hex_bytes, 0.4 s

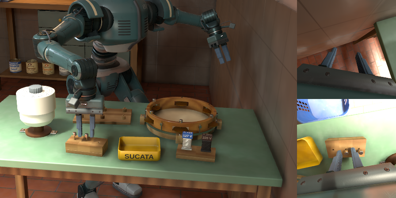R -179 549 1137, 0 100 1, -100 0 1, 26. L 365 470 1776, 38 88 -28, -58 -1 -81, 55. Base. Camera 612, 1 35 94, 100 -3 0

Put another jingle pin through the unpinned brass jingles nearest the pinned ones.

7FC7F68037FF7FF81CFF58008008008008008007FB800800800
